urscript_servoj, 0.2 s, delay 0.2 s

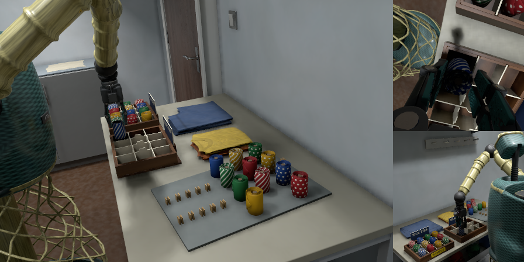R joints 127 -5 65 124 112 50 6, 382 216 127, 0 -1 -100, 96 27 0, 47. Torso joints 636. Base. Camera 720 -1089 630, -1 91 -41, 100 -3 -9
servoj([2.2165, -0.0925, 1.1374, 2.1558, 1.9619, 0.8665, 0.1074])
rq_move(147)
set_torso([0.636])
set_base([0.000, 0.000, 0.0000])

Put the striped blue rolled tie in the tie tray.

servoj([2.1906, -0.1380, 1.0774, 2.1550, 1.8947, 0.8041, 0.1531])
rq_move(155)
set_base([0.000, 0.000, -0.0003])
